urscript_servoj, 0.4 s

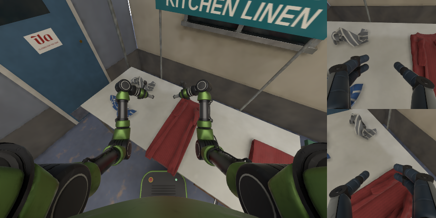R joints 2 22 100 50 -102 61, 676 -117 1018, 63 25 -73, 48 -87 12, 54, tips 0 -36 146, 12 35 146, -12 35 146. L joints 1 22 99 50 -102 61, 676 116 1016, 63 -25 -74, -49 -86 -12, 56, tips 0 37 145, 12 -36 147, -12 -36 146. Torso joints 638. Base. Head 0 55. Camera 105 0 1633, 57 0 -82, 0 -100 0
servoj([0.0266, 0.3804, 1.7373, 0.8744, -1.7719, 1.0611]) # right
rq_move(145) # right
set_thumb([0.000, -0.036, 0.146]) # right
set_index([0.012, 0.035, 0.146]) # right
set_middle([-0.012, 0.035, 0.146]) # right
servoj([0.0258, 0.3856, 1.7272, 0.8788, -1.7772, 1.0584]) # left
rq_move(143) # left
set_thumb([0.000, 0.037, 0.145]) # left
set_index([0.012, -0.036, 0.147]) # left
set_middle([-0.012, -0.036, 0.146]) # left
set_torso([0.638])
set_base([0.000, 0.000, 0.0000])
set_head([0.0000, 0.9597])

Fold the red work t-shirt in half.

rq_move(144) # right
set_thumb([0.000, -0.037, 0.146]) # right
set_index([0.012, 0.035, 0.147]) # right
set_middle([-0.012, 0.036, 0.146]) # right
set_thumb([0.000, 0.036, 0.145]) # left
set_base([0.043, 0.057, -0.2366])
set_head([-0.0007, 0.9569])
